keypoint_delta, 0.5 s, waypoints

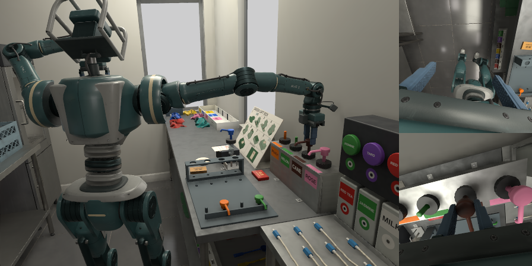R 440 350 1020, 1 100 1, 17 1 -98, 33. L -500 108 1256, 1 100 0, 100 -1 -8, 110. Base. Camera 595, -1 28 96, 100 5 0

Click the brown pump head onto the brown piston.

R502528504497501489495499503 L501502500498501500498499500 B499500500
